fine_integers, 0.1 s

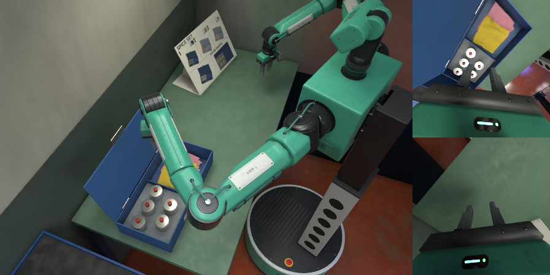R 510 -241 1021, 0 0 -100, 18 98 0, 38. L 471 515 1174, 0 0 -100, -69 -72 0, 40. Base. Camera -140 946 2135, 42 -46 -78, -75 -66 -1
51003,-24060,102055,-2854,-31235,-63,3813,47124,51519,117359,29126,-11706,8,3982,0,0,0

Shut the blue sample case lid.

50986,-24087,102038,-2855,-31232,-92,3813,47688,52204,119857,28221,-13798,-37,3982,1,6,2
